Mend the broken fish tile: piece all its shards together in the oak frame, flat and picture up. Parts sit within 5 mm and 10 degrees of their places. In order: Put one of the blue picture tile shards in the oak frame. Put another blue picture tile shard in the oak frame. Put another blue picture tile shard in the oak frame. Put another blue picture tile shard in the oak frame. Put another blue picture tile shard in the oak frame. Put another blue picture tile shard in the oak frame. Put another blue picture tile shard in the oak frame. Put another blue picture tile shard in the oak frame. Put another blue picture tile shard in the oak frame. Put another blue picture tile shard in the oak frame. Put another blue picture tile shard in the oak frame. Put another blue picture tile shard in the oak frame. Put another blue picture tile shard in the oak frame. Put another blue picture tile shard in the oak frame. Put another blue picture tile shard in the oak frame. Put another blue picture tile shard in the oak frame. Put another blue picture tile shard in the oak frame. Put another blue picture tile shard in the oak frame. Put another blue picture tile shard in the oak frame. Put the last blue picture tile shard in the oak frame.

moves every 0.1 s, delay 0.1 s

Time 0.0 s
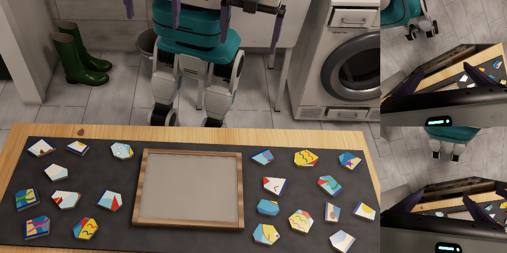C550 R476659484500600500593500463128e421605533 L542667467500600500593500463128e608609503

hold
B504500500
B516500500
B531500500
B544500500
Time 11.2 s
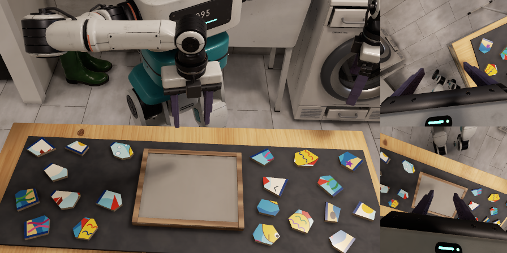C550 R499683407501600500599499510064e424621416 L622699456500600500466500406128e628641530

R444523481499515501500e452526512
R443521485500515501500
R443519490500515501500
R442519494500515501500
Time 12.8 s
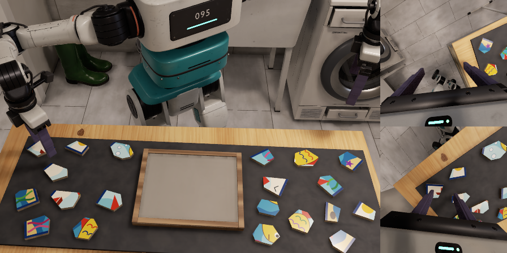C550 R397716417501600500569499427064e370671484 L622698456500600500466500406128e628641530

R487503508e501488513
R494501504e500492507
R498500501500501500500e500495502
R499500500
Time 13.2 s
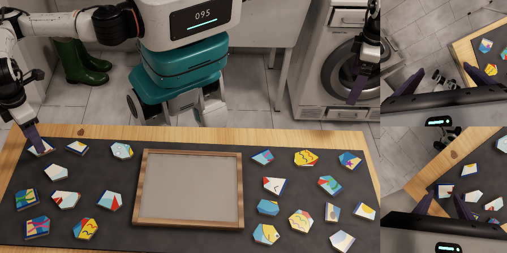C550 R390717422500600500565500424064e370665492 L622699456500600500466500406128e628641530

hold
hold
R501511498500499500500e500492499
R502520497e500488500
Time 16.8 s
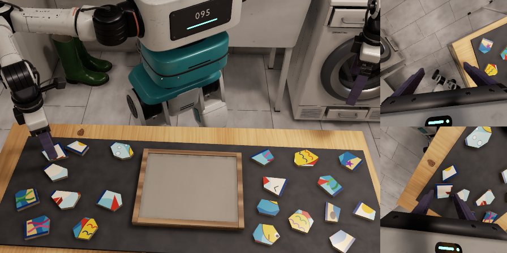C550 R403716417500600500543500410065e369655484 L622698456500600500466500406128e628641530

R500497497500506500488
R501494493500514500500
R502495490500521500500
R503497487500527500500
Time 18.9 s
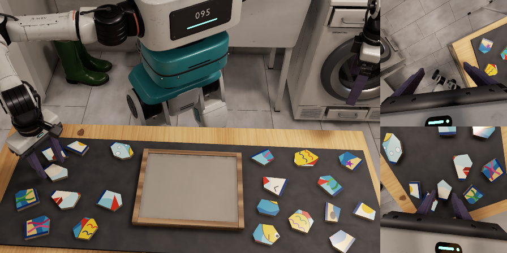C550 R406721402500600500442500418053e370653468 L622698456500600500466500406128e628641530

hold
R500500501500500500500
R500500500
R500499499
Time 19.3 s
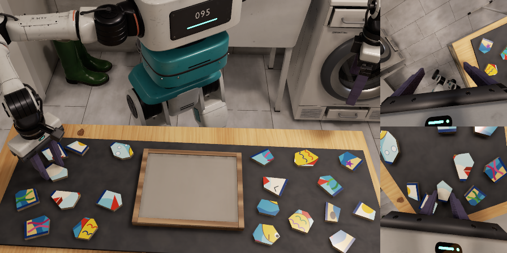C550 R406724402500600500442500419042e370653468 L622698456500600500466500406128e628641530

R500491500
R501482500500499500500
R507476498500495500490e501505493
R514475495500490500500
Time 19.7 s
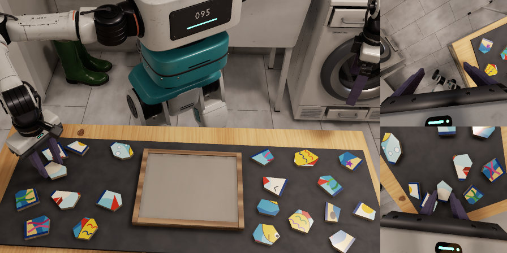C550 R406720402500600500442500418042e370653468 L622698456500600500466500406128e628641530

R524482490500483500500
R534489487501475500500
R542495484501469500500
R546499482500467500500
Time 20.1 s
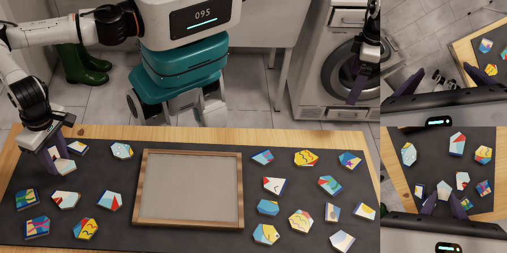C550 R416711398500600500466500406041e372655457 L622698456500600500466500406128e628641530

R547500482499466500500
R547500483499465499500
R547500482500465499500
R547500482500466500500
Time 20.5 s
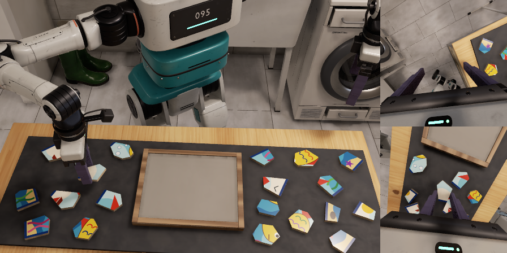C550 R437711390500600500518500402041e381657438 L622698456500600500466500406128e628641530

R547500482499466500500
R547500482499465500500
R547500482500465499500e537500469
R547500482500466499500e539500473
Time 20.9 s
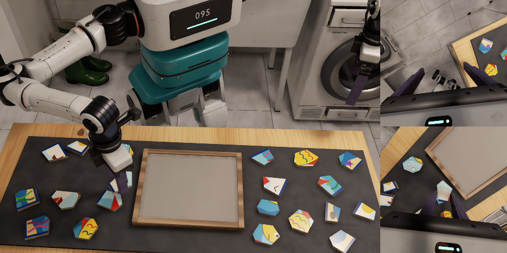C550 R458711381499600500566501425041e397660420 L622698456500600500466500406128e628641530

R547500482499466499500e540502476
R546503482499466500500e542502479
R541505484499469500500e537499484
R535506487499474499500e531501489
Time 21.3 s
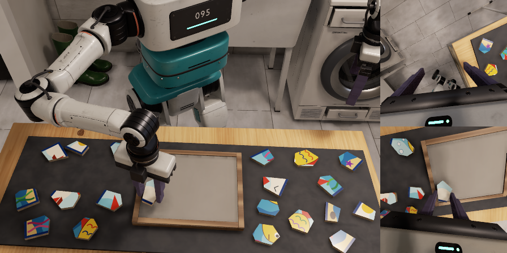C550 R479711373500600501595501470041e415661409 L622698456500600500466500406128e628641530

R525506490499481499500
R516506493499488500500
R508504496499494500500
R504502498500497499500
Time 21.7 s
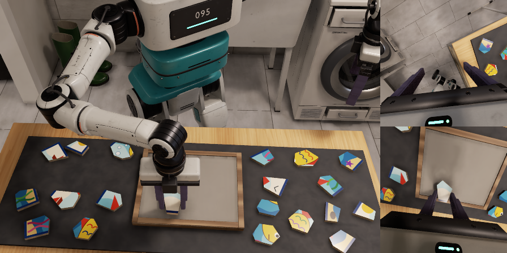C550 R491714368500600500600500500041e427661405 L622698456500600500466500406128e628640530

hold
R500500500500500500500
hold
hold
R499505501
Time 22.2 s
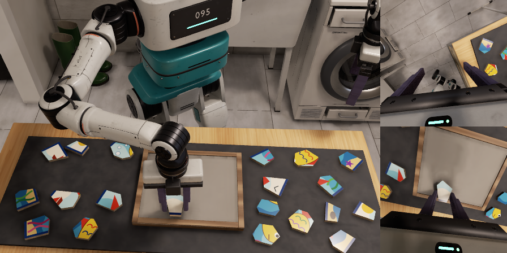C550 R492715368500600500600500503041e428661405 L622698456500600500466500406128e628641530

R499510502500501500500
R499510502
R500506501
R500503500
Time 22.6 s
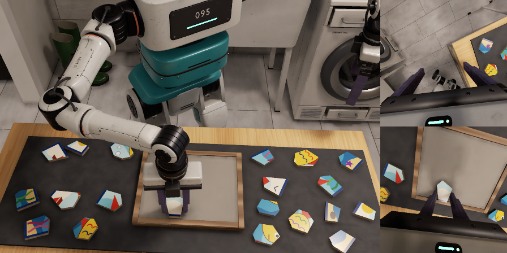C550 R491718368500600500600500502041e427663405 L622698456500600500466500406128e628641530

R500502500500500500510
R500501500500500500504
hold
hold
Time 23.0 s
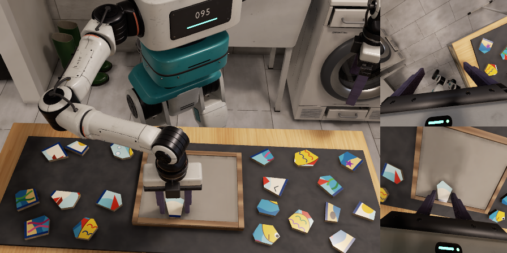C550 R491719368500600500600500502051e427663405 L622698456500600500466500406128e628641530

hold
hold
R500499500
R500495500
R499491500500500500519
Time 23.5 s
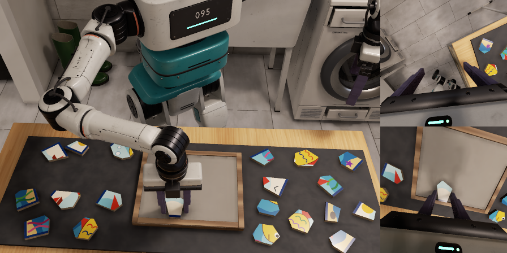C550 R491719368500600500600500502045e427663405 L622698456500600500466500406128e628641530

R494488503500502500500
R486487508500505500500
R474490514500510500500
R464494518500513500500
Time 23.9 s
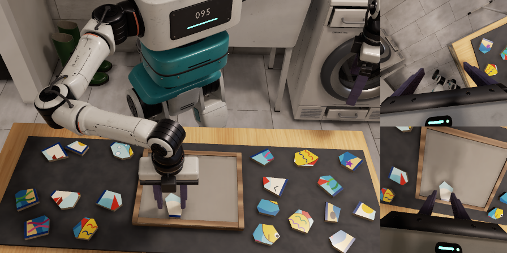C550 R488714370500600500600500498045e424661406 L622699456500600500466500406128e628641530

R456498523501516500500
R452500525501517500500
R450500526501518500500
R450500526501518500500
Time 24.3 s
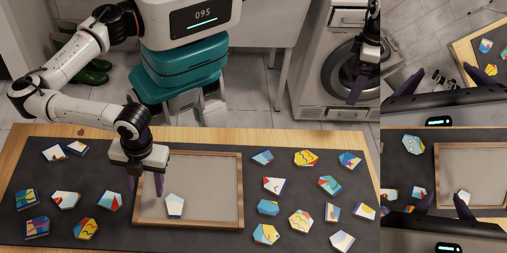C550 R470712380500600499597499475064e405661414 L622698456500600500466500406128e628641530

R450500526501518500500
R450500527501518501500
R450500526501518501500
R450500526501518500500e467492550
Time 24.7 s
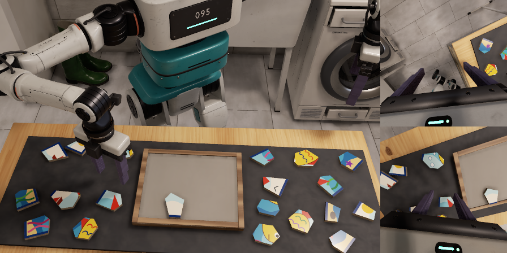C550 R448712392500600499586499449064e385658432 L622698456500600500466500406128e628641530

R450500526501518500500e472493553
R451500526501518500500e477494555
R451502526501518501500e482494556
R451503526501517501500e488494555
